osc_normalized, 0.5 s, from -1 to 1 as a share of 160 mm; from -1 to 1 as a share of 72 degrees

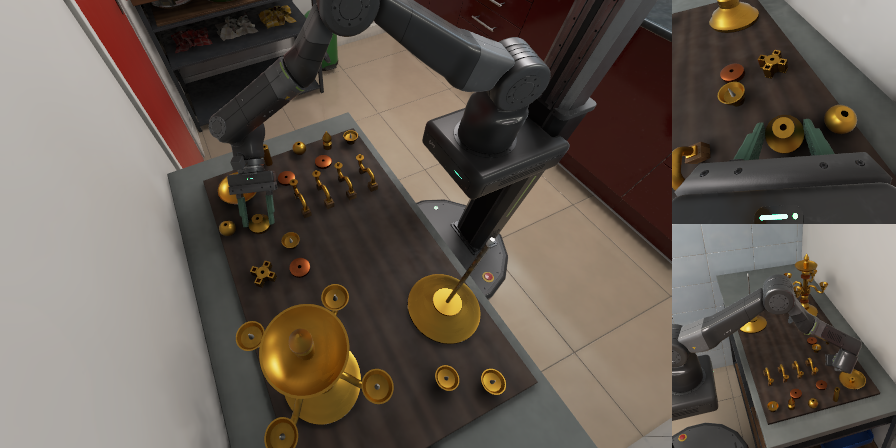R 711 -31 891, 23 71 -66, 95 -31 -1, 55. Base. Camera 686 476 1581, -18 -51 -84, -92 40 -4

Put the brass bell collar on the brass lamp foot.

[-0.348, 0.380, 0.482, -0.005, -0.002, 0.048, 0.18, 0.000, 0.000, 0.000]
